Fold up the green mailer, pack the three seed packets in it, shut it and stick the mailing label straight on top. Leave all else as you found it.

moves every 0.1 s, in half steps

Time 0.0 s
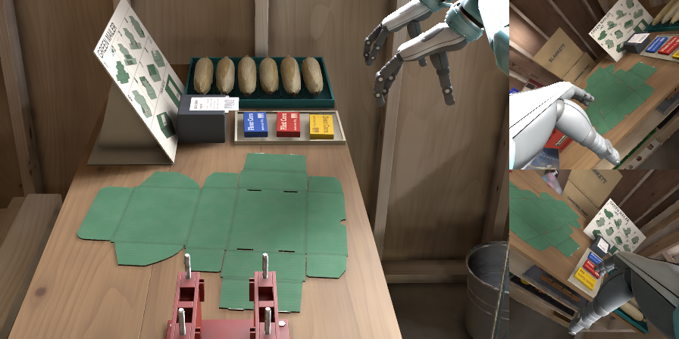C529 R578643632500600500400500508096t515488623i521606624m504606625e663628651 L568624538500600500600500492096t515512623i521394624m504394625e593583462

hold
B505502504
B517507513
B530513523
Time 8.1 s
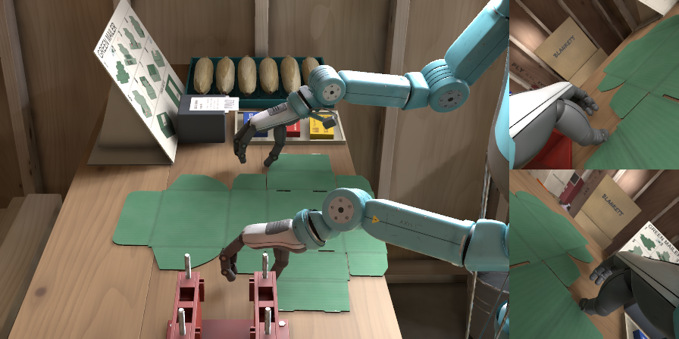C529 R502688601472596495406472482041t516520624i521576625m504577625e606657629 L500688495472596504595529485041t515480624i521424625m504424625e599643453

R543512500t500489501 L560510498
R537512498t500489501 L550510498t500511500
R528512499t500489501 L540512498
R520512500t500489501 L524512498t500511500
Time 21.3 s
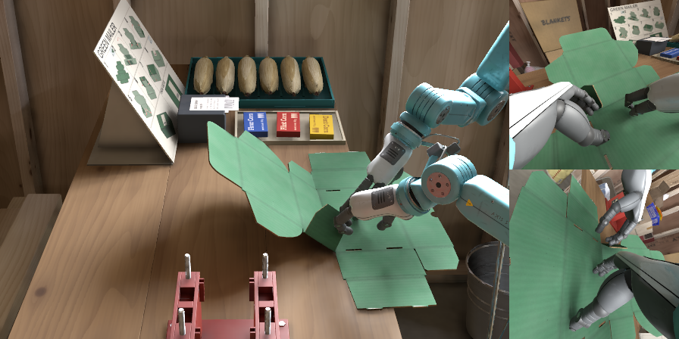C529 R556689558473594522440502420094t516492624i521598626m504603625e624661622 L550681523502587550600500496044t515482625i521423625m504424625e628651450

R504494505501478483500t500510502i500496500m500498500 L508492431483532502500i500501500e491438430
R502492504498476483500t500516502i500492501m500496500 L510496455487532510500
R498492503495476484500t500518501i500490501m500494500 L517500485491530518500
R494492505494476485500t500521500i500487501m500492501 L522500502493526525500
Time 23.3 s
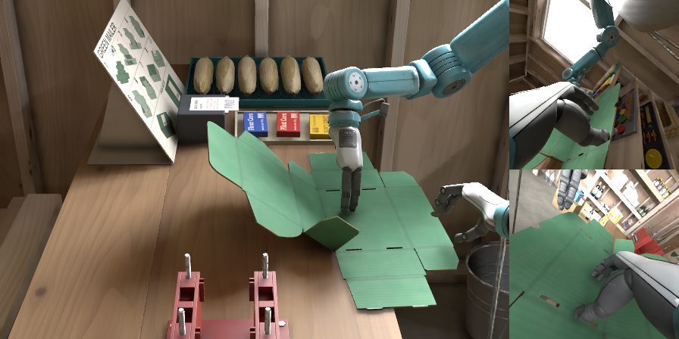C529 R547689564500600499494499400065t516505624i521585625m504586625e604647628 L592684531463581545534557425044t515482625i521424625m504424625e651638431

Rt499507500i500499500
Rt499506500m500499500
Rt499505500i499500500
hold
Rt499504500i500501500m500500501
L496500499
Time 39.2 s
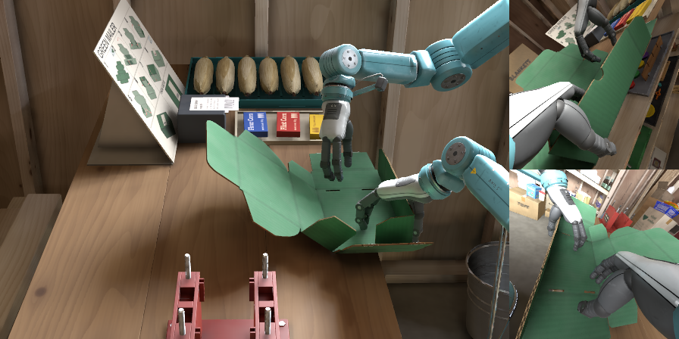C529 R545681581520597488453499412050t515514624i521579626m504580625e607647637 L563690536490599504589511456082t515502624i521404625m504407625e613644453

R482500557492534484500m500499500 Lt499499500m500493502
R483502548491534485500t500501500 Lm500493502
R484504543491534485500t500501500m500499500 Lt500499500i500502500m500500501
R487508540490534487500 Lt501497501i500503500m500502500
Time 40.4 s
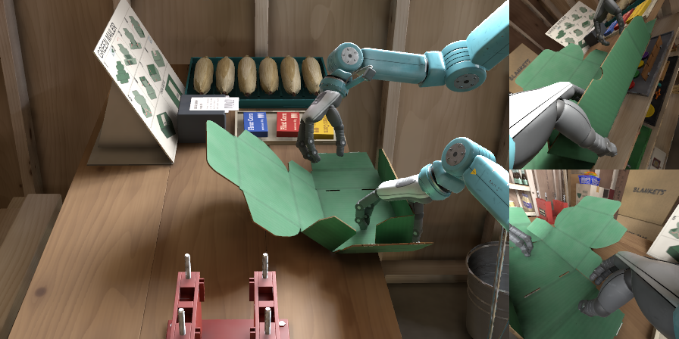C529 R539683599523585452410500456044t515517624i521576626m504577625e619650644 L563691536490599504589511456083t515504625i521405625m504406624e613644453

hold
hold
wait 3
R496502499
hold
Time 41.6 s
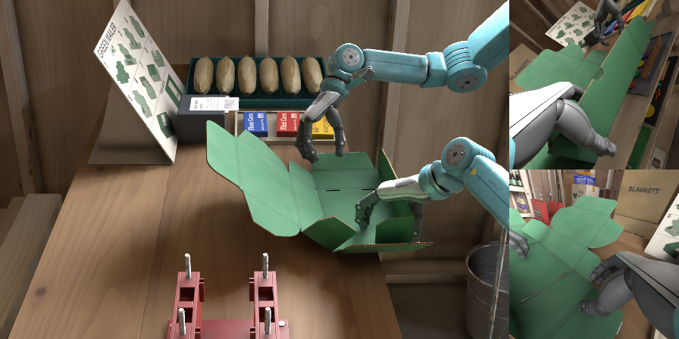C529 R538684599521584449408500461044t515517624i522576625m504577625e620651644 L563691536490599504589511456083t515504625i521405625m504406624e613644453

R492504507485532496500
R487506507484536495500
R478510506485534496500
R462514501488528496500
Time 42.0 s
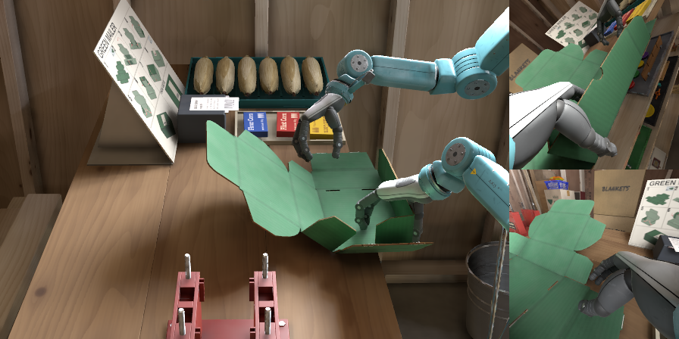C529 R535684600509577437401499485044t515517624i522576625m504577625e626655642 L563691536490599504589511456083t515504625i521405625m504406624e613644453

R448516498492520497500
R446518491496512499500
R453518482
R473512469
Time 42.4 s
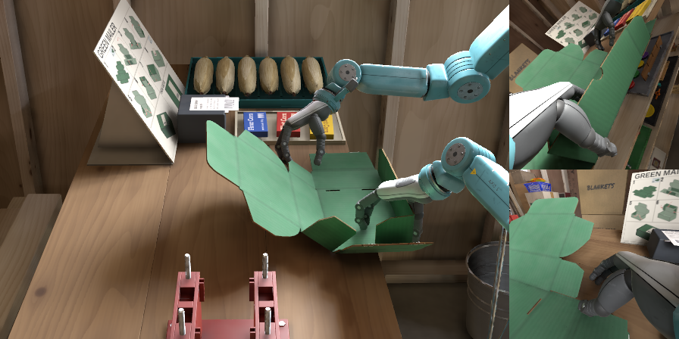C529 R525688598504574433400500495044t515517624i522576625m504577625e619654636 L563691536490599504589511456083t515504625i521405625m504406624e613644453

R493506460
R505504461
R508502466503500500500
R520496480507500501500
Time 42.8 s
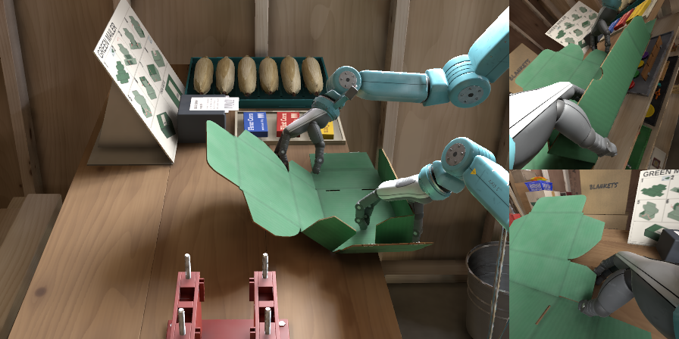C529 R525688591504574433400500495044t515517624i522576625m504577625e619655633 L563691536490599504589511456083t515504625i521405625m504406624e613644453

R533492493512500501500
R552488502514500501500
R563484500516500499500i499499500
R565484495511498499500
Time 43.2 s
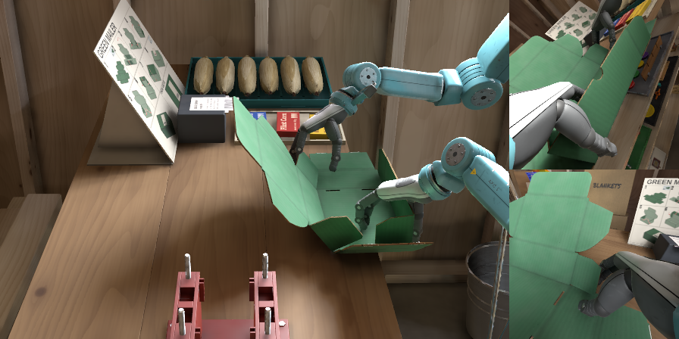C529 R536686589503581441400500495045t515517624i521577625m504577625e628658636 L563691536490599504589511456083t516504625i521405625m504406624e613644453

R561486486
R552490479
R542492472498500499500i500497500
R529492459
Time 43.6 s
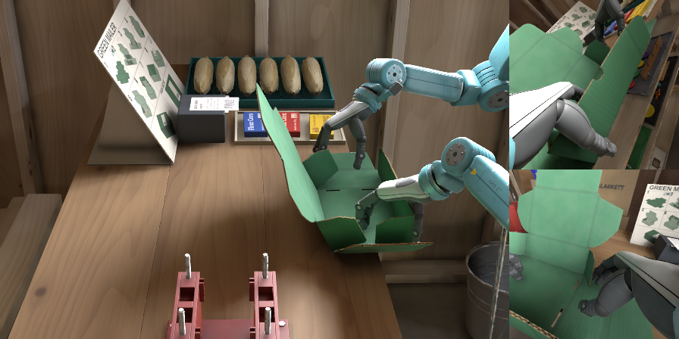C529 R546683586503582443400500495045t515517624i520578625m504577625e637660637 L563691536490599504589511456083t516504625i521405625m504406624e613644453

R520490447i501497500
R508492441500502500500
R497496442500508500500
R486502443500514500500
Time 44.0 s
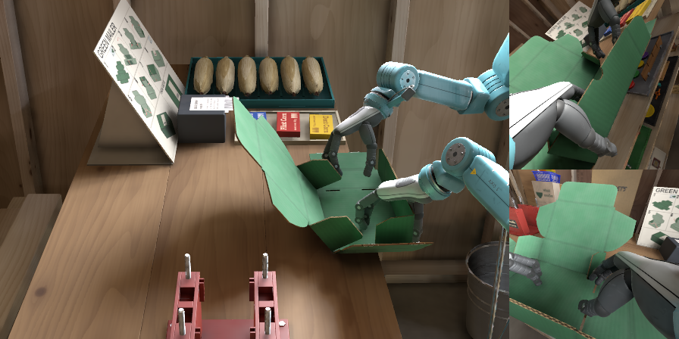C529 R550681574502582443400500498044t515517624i521575625m504577625e637663630 L563691536490599504589511456083t516504625i521405625m504406624e613644453

R479504448500516500500e487508455
R479506458500512500500e484502472
R484506475503506500500i500501500e485498491
R499502502504494501500
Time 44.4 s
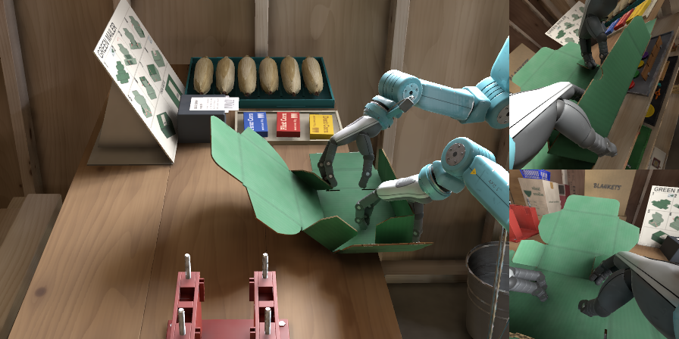C529 R546682565497582443400500506043t515517624i521574625m504577625e634663623 L563691536490599504589510456083t516504625i521405625m504406624e613644453

R512496527507482501500i500502500
R512492550513472500500i500502500
R507490563517468501500
R502492572519466502500
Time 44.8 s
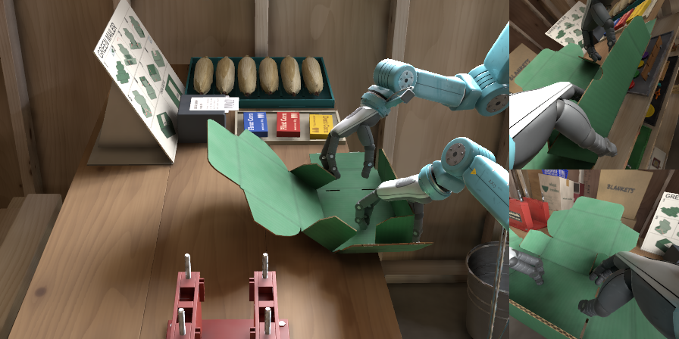C529 R549680574505587451401500489044t515517624i521576625m504577625e631660635 L563691536490599504589510456083t516504625i521405625m504406624e613644453

R500494576516466505500
R503500575510468513500
R509506570503470522500
R519512557498474526500
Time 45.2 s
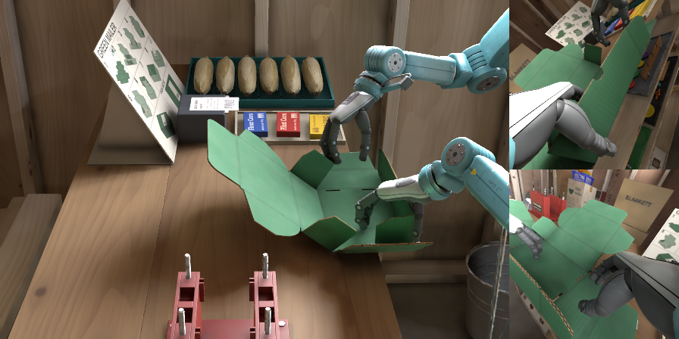C529 R550680590507591460407492465044t515517624i521576625m504577625e633653650 L563691536490599504589511456083t516504625i521405625m504406624e613644453

R524514544496476528500
R537514524498474529500
R548512509500474526500
R548508499501478521500
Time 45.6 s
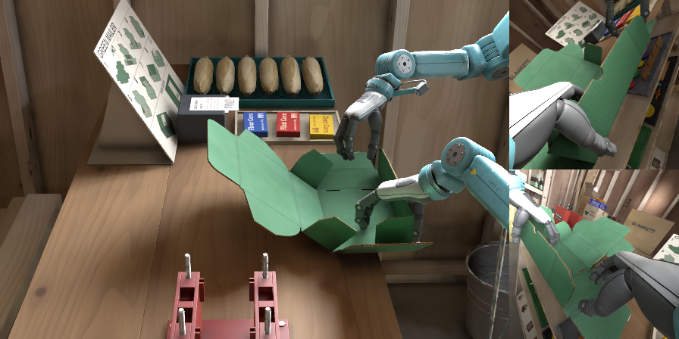C529 R558683596496591459418473449044t515517624i521576625m504577625e644649658 L563691536490599504589511456083t516504625i521405625m504406624e613644453

R541506496501482516500
R530504488500488510500
R520502477498492506500
R516500467499496504500
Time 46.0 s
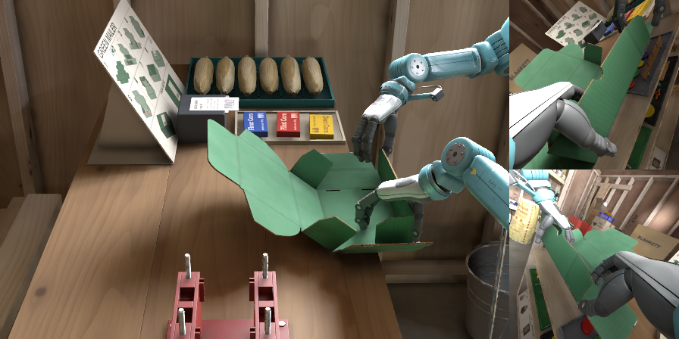C529 R565683594491591459426466442044t515517624i521576625m504577625e650647660 L563691536490599504589510456083t516504625i521405625m504406624e613644453

R509500462498498503500
R504500468499498502500
R497500478498498499500
R483502489499498492500
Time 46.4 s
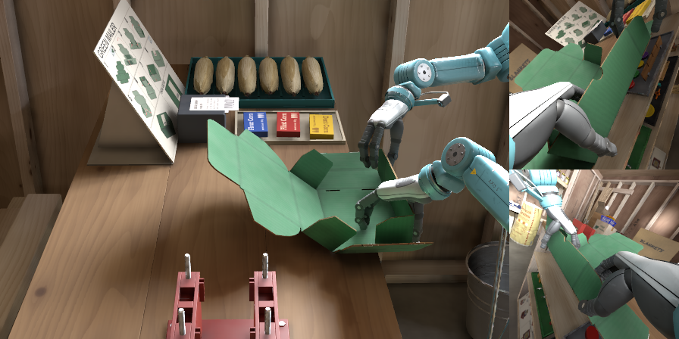C529 R566683587490590458428464441044t515517624i521576625m504577625e650650657 L563691536490599504589510456083t516504625i521405625m504406624e613644453

R470504497500496487500
R458506495502490484500
R450506489507484485500
R446504476509476489500e411502464
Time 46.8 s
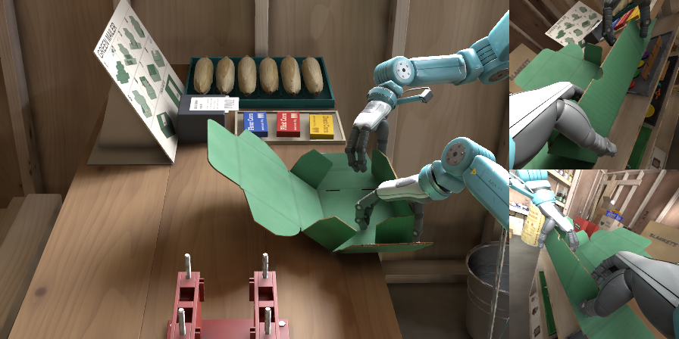C529 R560684586501591458428472437045t516517624i521576625m504577625e637650655 L563691536490599504589510456083t516504625i521405625m504406624e613644453

R448502462508472493500t499501500
R456502449506478495500t498502500
R465502440506490495500
R479504438511504493500t499503500
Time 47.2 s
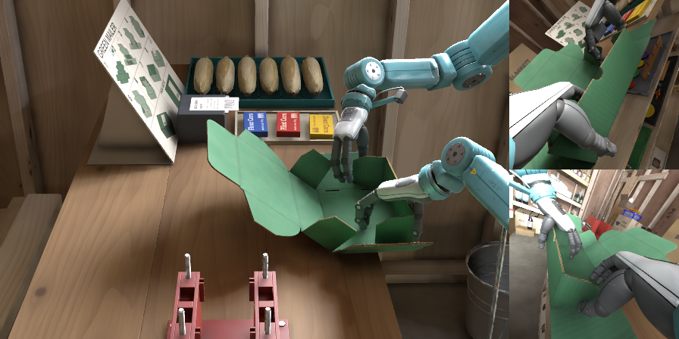C529 R551684576513593465438480424046t515515624i521576625m504577625e620650645 L563691536490599504589510456083t516504625i521405625m504406624e613644453

R492504441513514490500t499504500
R507502445512524491500
R518502451511530493500t501504500
R524500463508528493500
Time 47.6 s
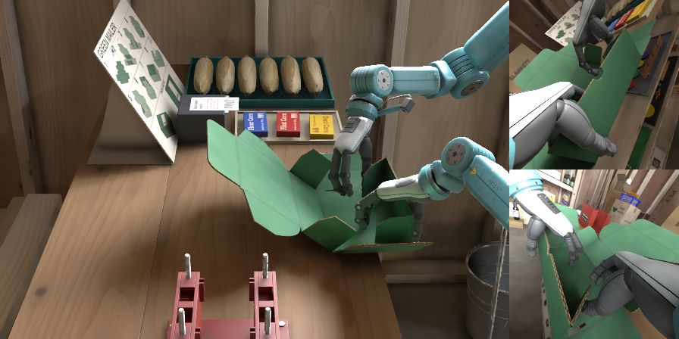C529 R551685566515595471428490431044t513517624i521576625m504577625e618653638 L563691536490599504589510456083t516504625i521405625m504406624e613644453

R523498477504520495500
R514500488501510498500t502501500
hold
Rt502500500
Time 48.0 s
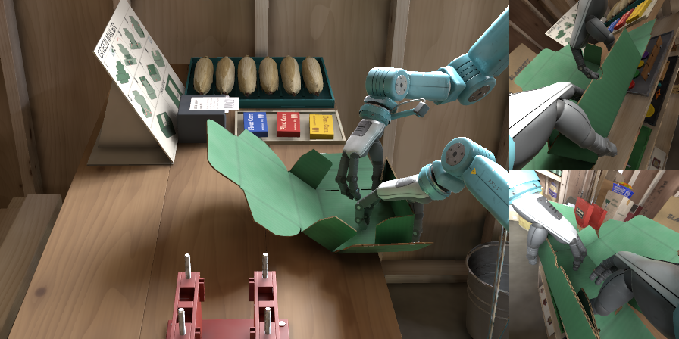C529 R555684561513595472420493440042t514520624i521576625m504577625e621655636 L563691536490599504589510456083t516504625i521405625m504406624e613644453

R499502502t502499500
Rt502499500
Rt502498500
hold
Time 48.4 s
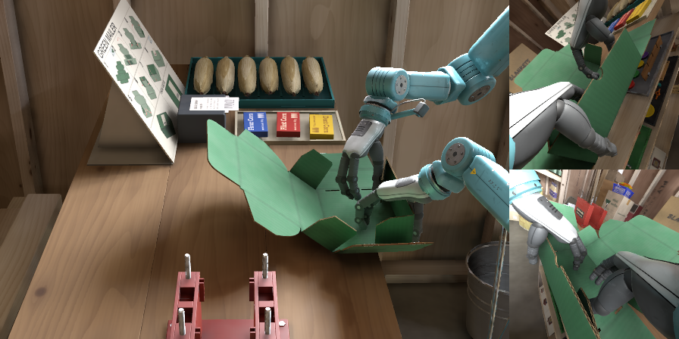C529 R555684562514595472420493440042t516519624i521576625m504577625e621655636 L563691536490599504589510456083t516504625i521405625m504406624e613644453

Rt501498500
Rt500498500
Rt500498500
R493500502498496499500t500498500
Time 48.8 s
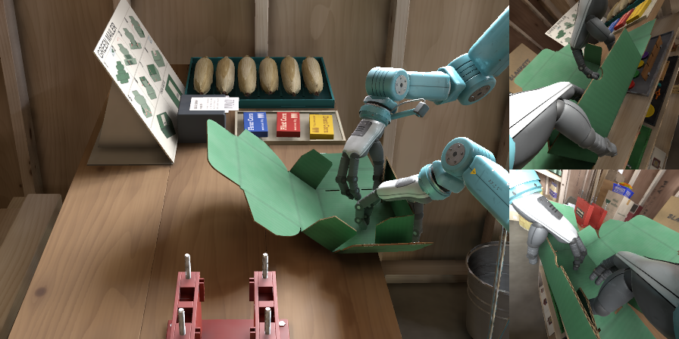C529 R555684562514595472420493440043t516518624i521576625m504577625e621655636 L563691536490599504589510456083t516504625i521405625m504406624e613644453

R485498506500486497500t500498500
R476494514501476498500
R474488523499468502500
R478476531499462504500t499499500
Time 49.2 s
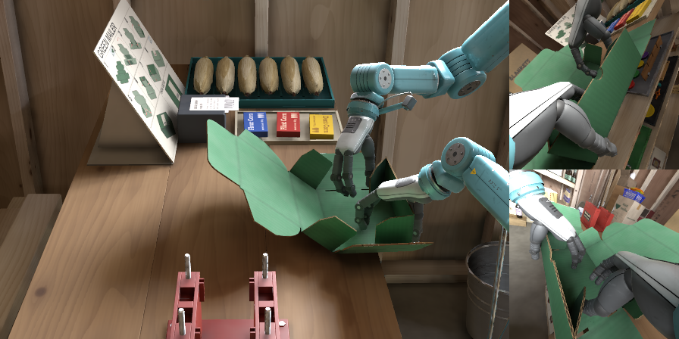C529 R552683564518595474429494430044t516517624i521576625m504577625e615651638 L563691536490599504589510456083t516504625i521405625m504406624e613644453

R483464538499462507500
R491458541497462510500t499501500
R496456545496464512500t500501500
R503464555492466514500
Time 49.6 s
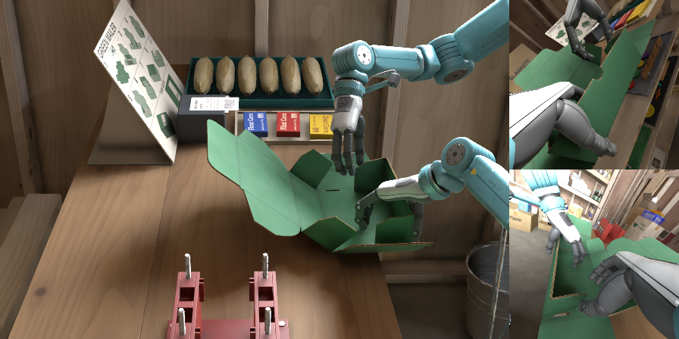C529 R550674573518596478454488412044t515517624i521576625m504577625e609645643 L563691536490599504589510456083t516504625i521405625m504406624e613644453

R509478567487470517500
R520500576481478521500
R529516573477490523500
R544536561474502523500
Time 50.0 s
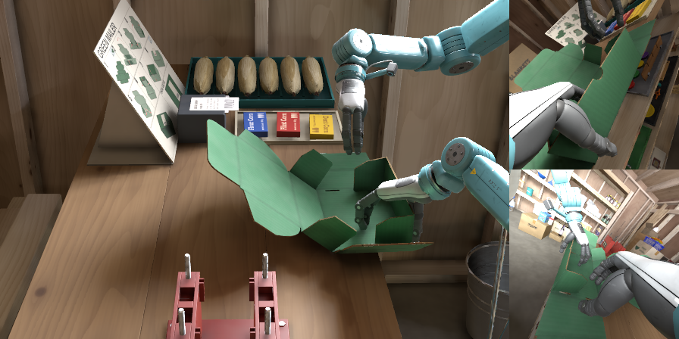C529 R553672586509595470471473408044t515517624i521576625m504577625e619644653 L563691536490599504589510456083t516504625i521405625m504406624e613644453

R554554544472508524500
R555556527470512522500
R549542515470514520500
R541528509471516518500
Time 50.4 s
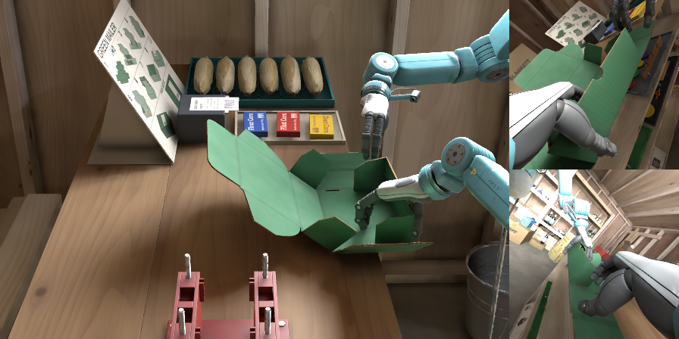C529 R564682594489585448472447420044t515517624i521576625m504577625e642650656 L563691536490599504589510456083t516504625i521405625m504406624e613644453

R535520507473516519500
R525520504477514517500
R514528501480512513500
R504534498487508507500
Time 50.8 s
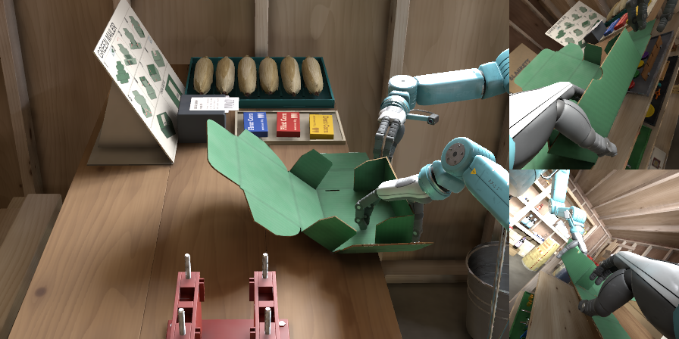C529 R570685595474573437472432433044t515517624i521576625m504577625e655656649 L563691536490599504589510456083t516504625i521405625m504406624e613644453

R495534496492504504500
R484526495496502502500
R474514495
R469506494
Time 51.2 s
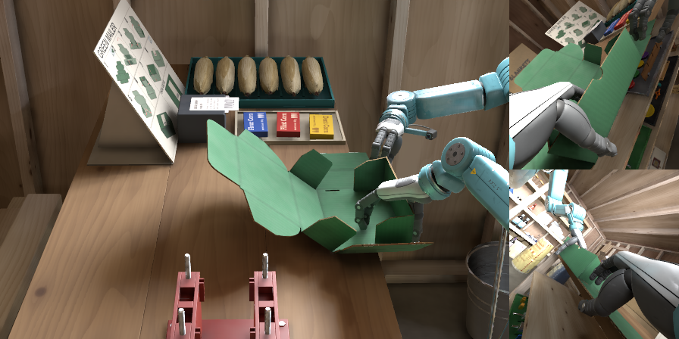C529 R567691594469568433472427438044t515517624i521576625m504577625e653658644 L563691536490599504589510456083t516504625i521405625m504406624e613644453

R468504496
R474496500
R484486505500498500500
R491478518501494498500
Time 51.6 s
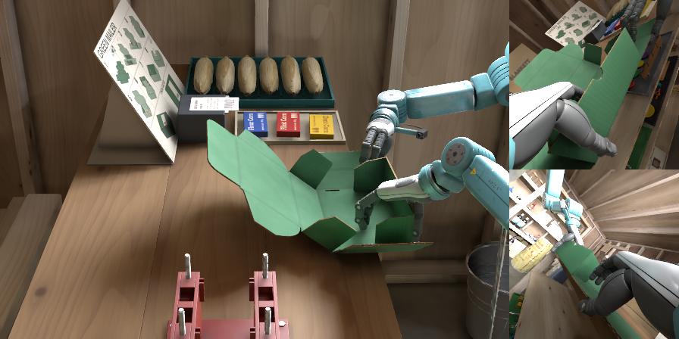C529 R562690593470568433472427438044t516517624i521576625m504577625e648658643 L563691536490599504589510456083t516504625i521405625m504406624e613644453

R490470533501490498500
R486468547504488498500
R484470556507488498500t499501500
R481466551510486497500
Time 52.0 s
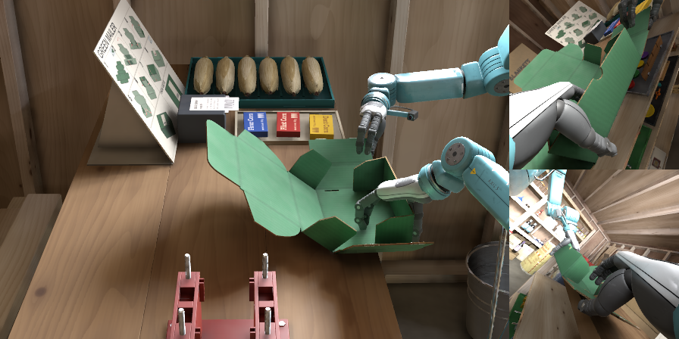C529 R561684603476570433476429434044t516517624i521576625m504577625e643654650 L563691536490599504589510456083t516504625i521405625m504406624e613644453

R477456533511482496500
R472440506514480495500
R469422484515480497500t499501500
R469414458516480495500
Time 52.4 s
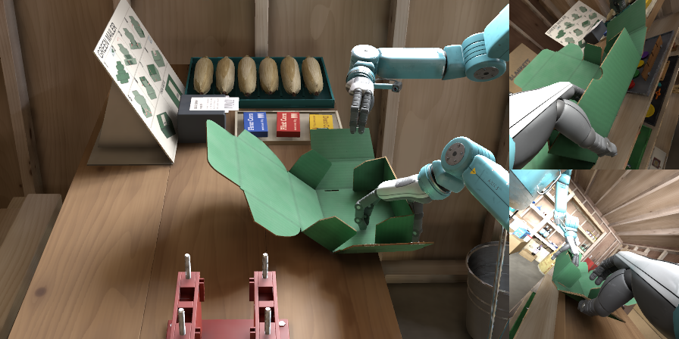C529 R556671605487577438484436425045t515517624i521576625m504577625e632648656 L563691536490599504589510456083t516504625i521405625m504406624e613644453

R470420434519480495500
R480430414517482498500
R491440404513488500500
R498454398
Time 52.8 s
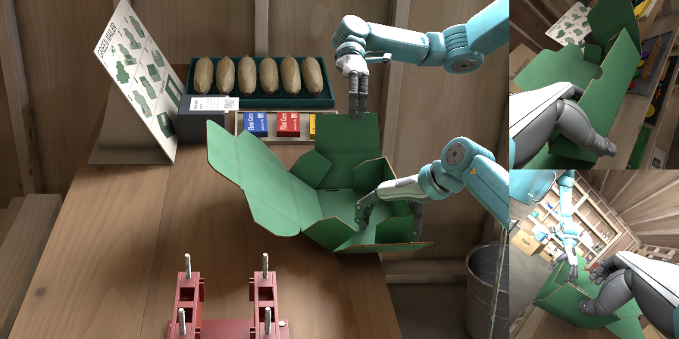C529 R552656589496585447493447416045t515517624i521576625m504577625e618644653 L563691536490599504589510456083t516504625i521405625m504406624e613644453

R502468393t499502500e467506467
R505486395
R503500404
R502498418503498500500t500502500
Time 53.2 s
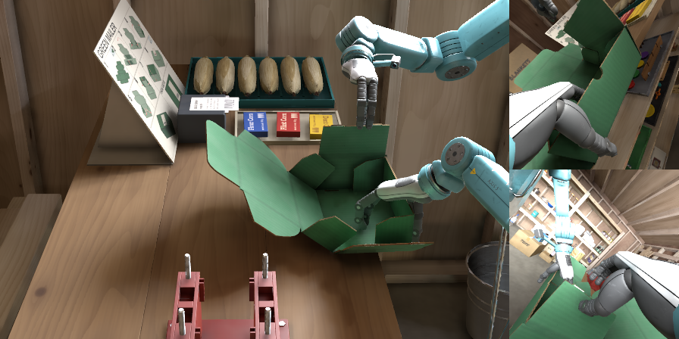C529 R553652567496585447493447415045t514517625i521576625m504577625e612646645 L563691536490599504589510456083t516504625i521405625m504406624e613644453

R501486433508496499500t501503500i500499500m500499500
R494480455517494501500
R487482480524494501500t501504499
R466492512528496506500t501501500m500499500
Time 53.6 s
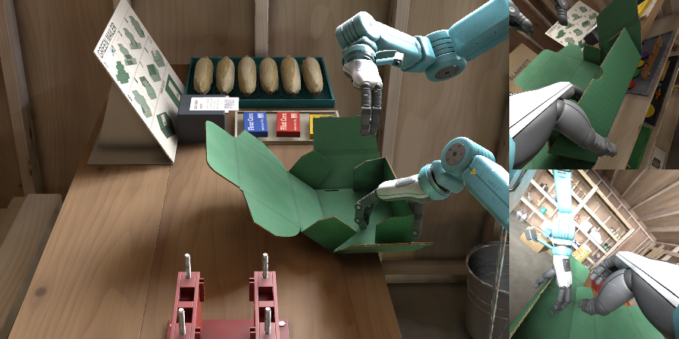C529 R553649558498591458497458409041t515520624i521575625m504576625e603642640 L563691536490599504589510456083t516504625i521405625m504406624e613644453

R441506540529496512500
R426518559528496516500t500499500i500499500m500499500
R423524564529498518500
R431532560531498519500t500502500i500499500
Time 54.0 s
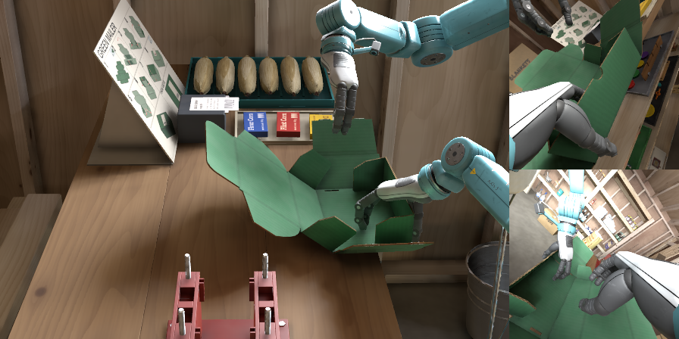C529 R539652569489597478502478403040t515519624i521575625m504575625e596633640 L563691536490599504589510456083t516504625i521405625m504406624e613644453

R442540552534496518500t500507499i500497499m500498499
R459540537529496515500t500501500i500499500m500499500
R474532523520498510500t500504500i500496500m500498500
R487520513511500506500t500497501i500500501m500500501
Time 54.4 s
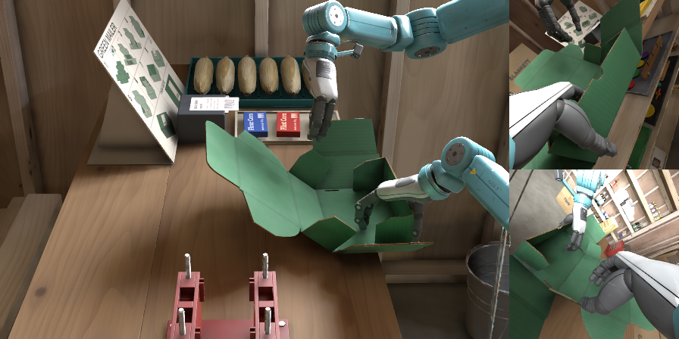C529 R529660578479598497506498400035t515523624i521572625m504573625e593630639 L563691536490599504589510456083t516504625i521405625m504406624e613644453

R494508505505500504500
R497502500t500497500
hold
Rt500502500i500498500m500499500
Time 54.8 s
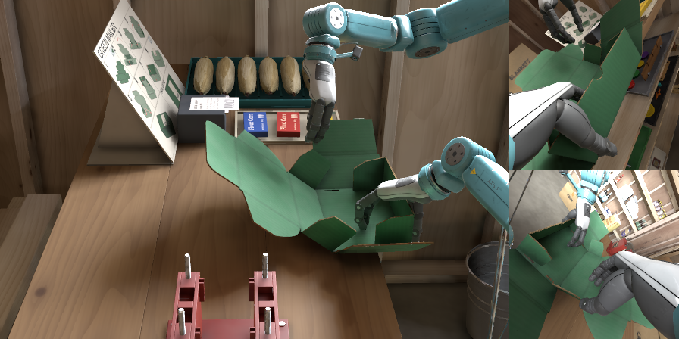C529 R529660579477597499506500400037t515521624i521573626m504573626e593630640 L563691536490599504589510456083t516504625i521405625m504406624e613644453

R495516506t500504499i500497499m500498499
R491538515t500508499i500495499m500497499
R489550517t500501500i500499500m500498500
R490552513500498500500t500502500i500498500m500499500
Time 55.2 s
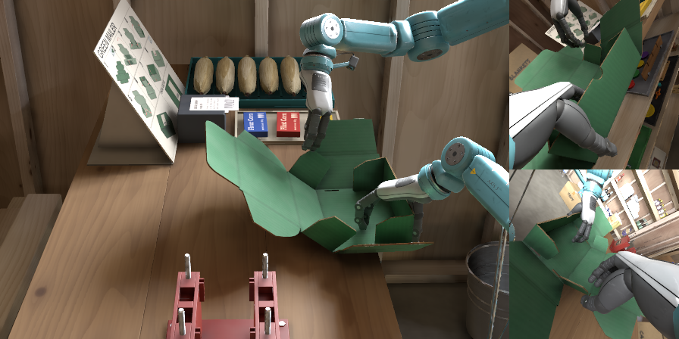C529 R527668582477597499507500400029t515526624i521569625m504571625e594631640 L563691536490599504589510456083t516504625i521405625m504406624e613644453

R495546504m500498500
R498540496t500503500i500496500m500495500
R500536490t500503500i500496500
R501530486t500503500i500496500m500495500
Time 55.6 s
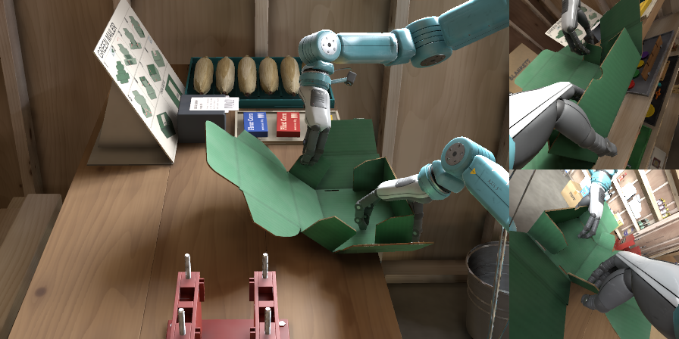C529 R527676581477597498507500400022t515528624i521565625m504566625e595634638 L563691536490599504589510456083t516504625i521405625m504406624e613644453

R501526486t500503500i500496500m500495500
R501522486t500503500i500496500m500495500
R500518490t500503500i500496500m500495500
R501516493t500503500i500495500m500495500
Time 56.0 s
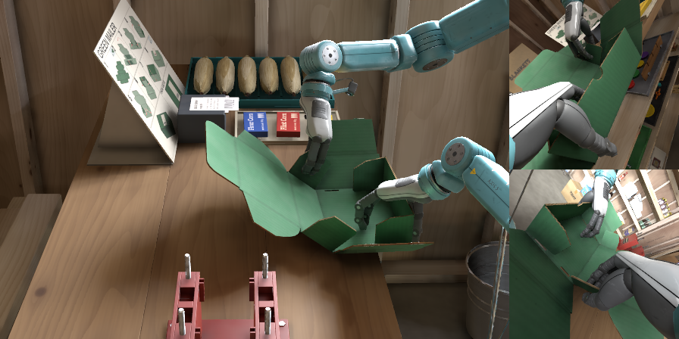C529 R528680578477597499507500400013t515532624i521560625m504560625e596636636 L563691536490599504589510456083t516504625i521405625m504406624e613644453

R501512496t500503500i500496500m500495500
R501508496499500502500t500503500i500495500m500495500
R501504496500500503500t500503500i500495500m500500499
R505502496499500504500t500498500i500495500m500501500
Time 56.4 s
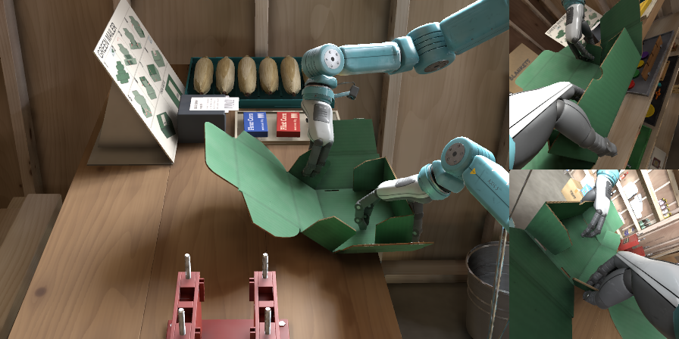C529 R528681577476597498507500400006t515535624i521555626m504557625e597637636 L563691536490599504589510456083t516504625i521405625m504406624e613644453

R514502495499500512500t499500500i500499500m500499500
R525502491498500522500t500505499i500497499m500496500
R530502490497500530500t501511497i499495497m500495498
R528504494497500536500t501513496i499493497m500495498
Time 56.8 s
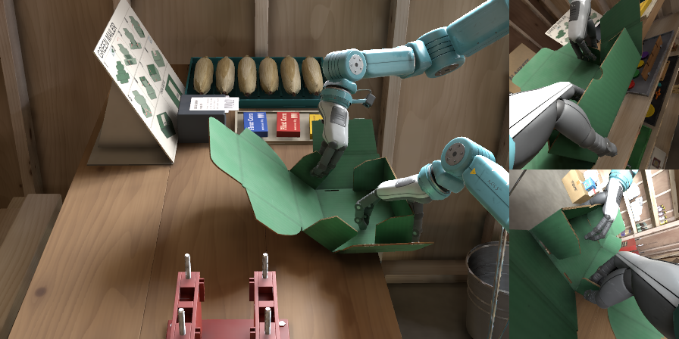C529 R533681576459591497507500400000t515538623i521552625m504553624e604641641 L563691536490599504589510456083t516504625i521405625m504406624e613644453

R522506497498500539500
R521508499496500538500i500493497
R520508500496500538500
R518510499498500539500i499492497m501497499
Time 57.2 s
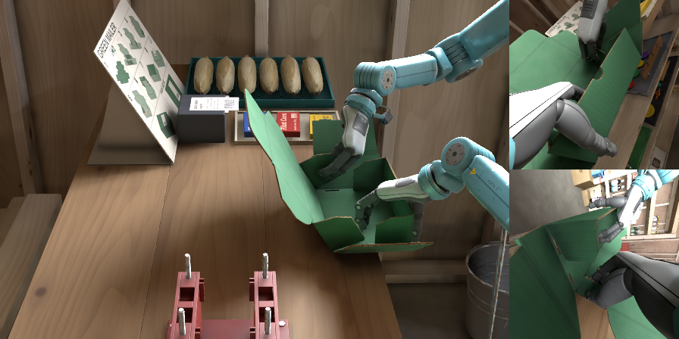C529 R537682575435576496507500400000t515538623i521552625m504553624e616647647 L563691536490599504589510456083t516504625i521405625m504406624e613644453

R517510498497500536500
R516512499497498530500
R510516500498500519500
R503522500501500508500
